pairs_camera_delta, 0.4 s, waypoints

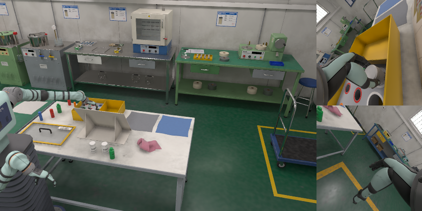R -594 413 1267, -1 87 50, 100 2 -2, 81, tips 13 -10 103, 18 89 104, 3 90 105. L -587 45 2176, -1 86 50, -82 28 -50, 39, tips 14 -13 104, 17 -65 105, 4 -65 106. Base. Camera 1232, 1 -87 -50

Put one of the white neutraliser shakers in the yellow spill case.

R: position x=+0 y=+0 z=+0 rotation rx=+0.2 ry=+0.0 rz=+0.0 | L: position x=+0 y=+8 z=+5 grip=-15 thumb thumb_x=+0 thumb_y=-20 thumb_z=-4 index index_x=-1 index_y=+13 index_z=-2 middle middle_x=+0 middle_y=+7 middle_z=-2 | base forward=+0 left=+0 turn_left=+0.0
